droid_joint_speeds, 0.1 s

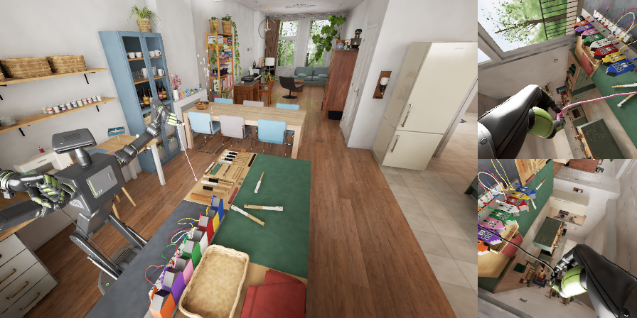R joints 151 73 -94 95 105 -72 -63, 445 -387 625, 85 -31 -44, 34 94 1, 1, tips 15 36 124, 16 60 125, 7 45 62, -10 43 56, -22 42 51. L joints 149 74 -92 95 105 -73 -64, 444 389 624, 85 30 -43, -33 94 0, 1, tips 16 -36 124, 16 -59 125, 6 -45 62, -10 -43 56, -22 -42 50. Torso joints 437. Base. Camera 1194 -673 1077, -27 82 -51, 95 31 -2

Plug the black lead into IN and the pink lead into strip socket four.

[0.00, 0.00, 0.00, 0.00, 0.00, 0.00, 0.00, 1.00, 0.000, 0.000, 0.000, 0.000, 0.000, 0.000, 0.000, 0.000, 0.000, 0.000, 0.000, 0.000, 0.000, 0.000, 0.000, 0.00, 0.00, 0.00, 0.00, 0.00, 0.00, 0.00, 1.00, 0.000, 0.000, 0.000, 0.000, 0.000, 0.000, 0.000, 0.000, 0.000, 0.000, 0.000, 0.000, 0.000, 0.000, 0.000, 0.000, 0.004, -0.128, 0.00]
